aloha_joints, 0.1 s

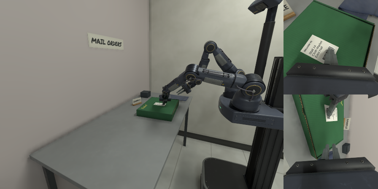R joints -33 52 -44 125 -10 -40 -71, 533 -203 167, 79 0 -62, 62 0 79, 10. L joints -2 78 19 59 -5 26 -63, 653 -82 79, 25 -59 -76, -92 -39 -1, 0. Torso joints 584. Base. Camera 350 1152 520, 39 -88 -27, -92 -40 -2
[-0.038, 1.368, 0.325, 1.037, -0.080, 0.460, -1.100, 0.00, -0.578, 0.900, -0.766, 2.188, -0.177, -0.691, -1.237, 0.09, 0.584, 0.000, 0.000, 0.000]

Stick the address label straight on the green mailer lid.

[-0.038, 1.363, 0.323, 1.058, -0.081, 0.449, -1.096, 0.04, -0.578, 0.900, -0.766, 2.188, -0.177, -0.691, -1.238, 0.09, 0.584, 0.000, 0.000, 0.000]
